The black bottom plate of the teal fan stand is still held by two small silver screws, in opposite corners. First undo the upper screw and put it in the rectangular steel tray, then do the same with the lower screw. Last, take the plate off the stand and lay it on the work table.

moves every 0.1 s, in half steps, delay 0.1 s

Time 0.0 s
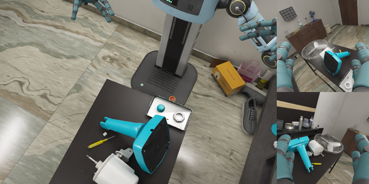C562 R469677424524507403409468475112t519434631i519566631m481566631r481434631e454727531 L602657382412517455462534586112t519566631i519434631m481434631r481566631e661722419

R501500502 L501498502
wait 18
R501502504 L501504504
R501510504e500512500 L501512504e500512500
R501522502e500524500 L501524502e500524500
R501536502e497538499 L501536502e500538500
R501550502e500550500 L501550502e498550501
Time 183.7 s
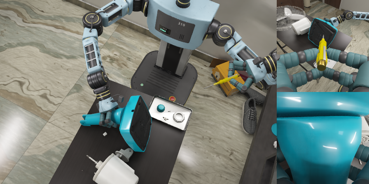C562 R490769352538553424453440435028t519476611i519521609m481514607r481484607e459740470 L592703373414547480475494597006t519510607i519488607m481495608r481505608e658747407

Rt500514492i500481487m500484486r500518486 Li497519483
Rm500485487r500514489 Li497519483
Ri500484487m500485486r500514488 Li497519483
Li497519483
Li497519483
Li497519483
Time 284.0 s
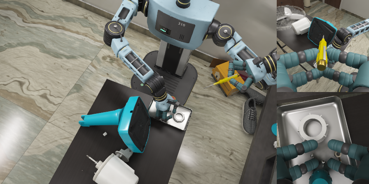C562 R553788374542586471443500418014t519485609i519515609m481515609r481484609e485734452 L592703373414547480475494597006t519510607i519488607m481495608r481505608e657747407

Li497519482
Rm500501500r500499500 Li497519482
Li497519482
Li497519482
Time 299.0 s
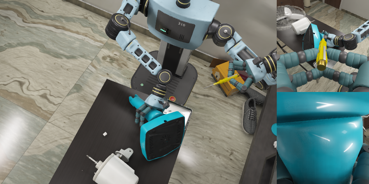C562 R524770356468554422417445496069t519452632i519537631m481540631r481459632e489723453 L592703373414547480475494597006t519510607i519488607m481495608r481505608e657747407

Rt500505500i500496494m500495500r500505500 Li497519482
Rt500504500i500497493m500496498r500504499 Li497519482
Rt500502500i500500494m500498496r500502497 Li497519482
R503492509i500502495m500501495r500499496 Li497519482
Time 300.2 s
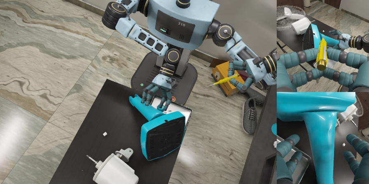C562 R532756376468554422417445496083t519451631i519550630m481550631r481450631e486712458 L592703373414547480475494597006t519510607i519488607m481495608r481505608e657747407

Li497519482
Li497519482
Li497519482
Li497519482
R499494509497494499500t500508496i500491495m500491495r500509495 L498500505498502501500i497519482
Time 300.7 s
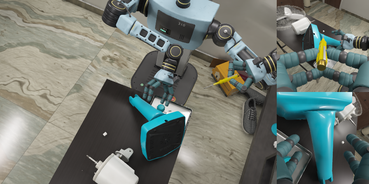C562 R533754378468554422417445496083t519451631i519550631m481550631r481450631e486710459 L592703373414547480475494597006t519510607i519488607m481495608r481505608e657747407

R495480521494482496500t500514487i500486488m500487488r500513488 L492506507496504501500i497519482
R494466536493468492500t500519483i500482484m500484485r500516485 L484512510495508504500i497519482
R492454548490456489500t500514486i500485485m500485485r500515485 L477520513494514506500i497519482
R492448554489450487500t500510490i500489488m500488488r500512488 L469528515490518508500i497519482
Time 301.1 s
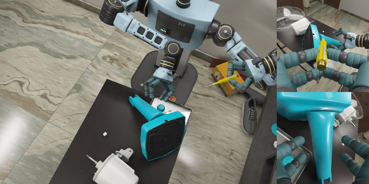C562 R533752381475553419416446491055t519465620i519537622m481538622r481462622e481709462 L591704374413546481476495597006t519510607i519488607m481495608r481505608e657748407

R491446557489446487500t500507494i500491492m500491491r500509491 L462538518488524509500i497519482
R491444557488446485500t500501499i500498499m500498499r500502499 L454548521485528512500i497519482
R491446557488446485500t500507497i500489495m500489495r500511495 L446556526484534514500i497519482
R491446552488444485500t500500499i500500499m500499500r500501500 L440562528483538517500i497519482
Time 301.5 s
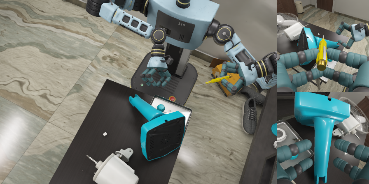C562 R532744389502549413418451471033t519476610i519525610m481526610r481474610e465710475 L585709376409541489488500599006t519510607i519488607m481495608r481505608e655756407

R492450548490444484500t500508495i500489493m500488493r500511493 L437566531481540518500i497519482
R491452541492444484500t500499500i500502500m500502500r500498500 L437566531481540518500i497519482
R494454536494444483500t500499501 L435566532479540518500i497519482
R494454530495444481500m500505502r500496502 L432566531481540518500i497519482
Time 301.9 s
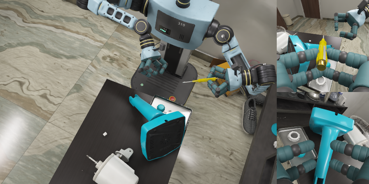C562 R532736396532543416426455449021t519480607i519518607m481518607r481482607e453715488 L575719381405532505508510599006t519510607i519488607m481495608r481505608e648769408

R492454524495444481500 L427566533481538518500i497519482
R492456520496446478500 L419562534484534514500i497519482
R491456516496446478500 L411556536485528512500i497519482
R493460515498444477500 L407548536488522509500i497519482e443536508
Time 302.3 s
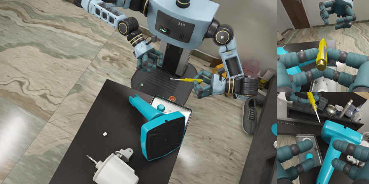C562 R531730401559538429441461430028t519478609i519522609m481522609r481478609e448721496 L564730386405524522527522594006t519510607i519488607m481495608r481505608e640780410

R495462515499444479500 L403538537i497519482
R499464515499444479500 L404530535i497519482
R504468511497444480500 L412522532i497519482
R509478507497448480500 L423518528i497519482
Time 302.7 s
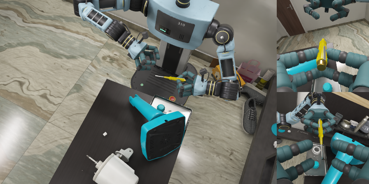C562 R531724403581531450460466415028t519478609i519522609m481523609r481478609e447732491 L549737391407522530535528590006t519510607i519488607m481495608r481505608e631784411

R518494496498462484500 L436514523i497519482
R523510487498476490500 L447510519i497519482
R524518485 L459508517i497519482
R521518488499494498500 L469506513i497519482
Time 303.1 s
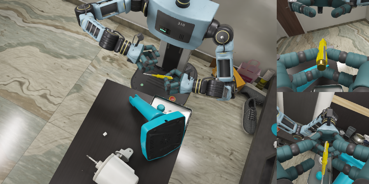C562 R533722403593523470478468408028t519478609i519522609m481523609r481478609e450739483 L537739395407522530535528589006t519510607i519488607m481495608r481504608e626786410

R514512493 Li497519482
Li497519482
Li497519482
Li497519482
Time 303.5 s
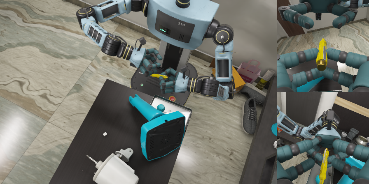C562 R536724402594522472480468407028t519478609i519522609m481523609r481478609e452741480 L533740396407522529535528589006t519510607i519488607m481495608r481505608e624786410

Li497519482
Li497519482
Li497519482
Li497519482
L502500499i497519482
R501500502 Li497519482
Li497519482
Li497519482
Li497519482
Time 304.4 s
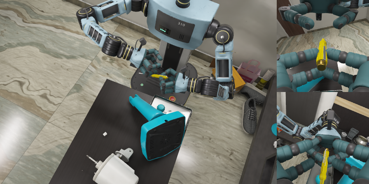C562 R536724402594522472480468407028t519478609i519522609m481523609r481478609e452741480 L533740396407522529535528590006t519510607i519488607m481495608r481505608e625786410

Li497519482
Li497519482
R501500502 Li497519482
R503510497e499496498 Li497519482
R505524490e504506494 Li497519482
R505534485e505514492 Li497519482
R505538485e504518494 Li497519482
R506534487 Li497519482
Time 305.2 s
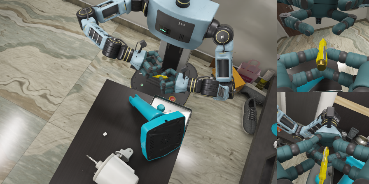C562 R536727400594522472480468407028t519478609i519522609m481523609r481478609e452742479 L533740396407522529535528590006t519510607i519488607m481495608r481505608e625786410

R505526490 Li497519482
R504518494 L501498502i497519482
Li497519482
Li497519482
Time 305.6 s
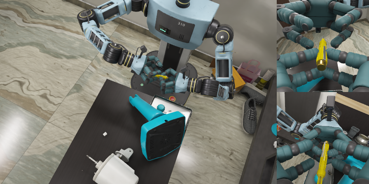C562 R537732398594522472480468407028t519478609i519522609m481523609r481478609e453744478 L533740396407522529535528590006t519510607i519488607m481495608r481505608e625786410

Li497519482
Li497519482
R501498502 Li497519482
Rt500503500i500497500m500497500r500503500 Li497519482
Rt500505500i500495500m500495500r500505500 Li497519482
Li497519482
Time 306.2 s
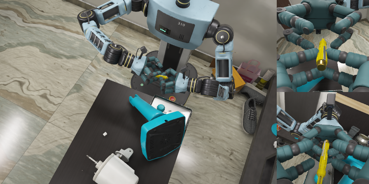C562 R537733398594522472480468407024t519480609i519520609m481520609r481480609e453744478 L533740396407522529535528590006t519510607i519488607m481495608r481505608e625786410

Rt500505500i500495500m500495500r500505500 Li497519482
Rt500505500i500495500m500495500r500505500 Li497519482
Rt500505500m500495500r500505500 Li497519482
Rt500505500i500495500m500495500r500505500 Li497519482
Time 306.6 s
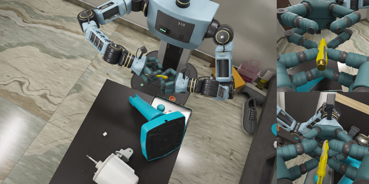C562 R537733398594522472480468407013t519486609i519515609m481515609r481485609e453744478 L533740396407522529535528590006t519510607i519488607m481495608r481505608e625786410

Rt500505500i500495500m500495500r500505500 Li497519482
Rt500505500m500501500r500499500 Li497519482
Rt500505500i500495500m500501499 Li497519482
Rt500505500i500495500m500501499r500499499 Li497519482
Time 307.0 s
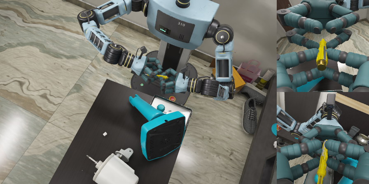C562 R537733398594522472480468407002t519492609i519510609m481514610r481486610e453744478 L533740396407522529535528590006t519510607i519488607m481495608r481505608e625786410

Li497519482
Rt500500499i500500499m500499500r500501499 Li497519482
Rt500501498i500499498m500497498r500503498 Li497519482
Li497519482
Ri500497498m500497498r500504498 Li497519482
Rt500501500i500498499m500498499r500503499 Li497519482
Li497519482
Li497519482
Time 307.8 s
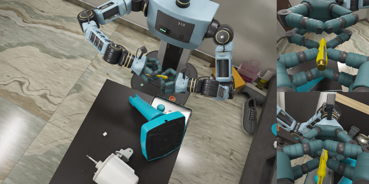C562 R537733398594522472480468407000t519494608i519508608m481513608r481487609e453744478 L533740396407522529535528590006t519510607i519488607m481495608r481505608e625786410

Lt500489491i498517486m500517483r500483483
Lt500495497i499508495m500508494r500492494
Lt500501500i500499500m500499500r500501500
Lt500503500i500497500m500497500r500503500
Lt500504499i500496499m500496499r500504499
Lt500509500i500491500m500488500r500512500
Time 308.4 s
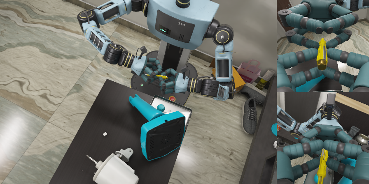C562 R537733398594522472480468407000t519494609i519508608m481513608r481487609e453744478 L533740396407522529535528590011t519513608i519486607m481493609r481507609e625786410

Lt500509501i500491501
Lt500504502i500496502m500491501r500509501
Li500501501
Li500502501
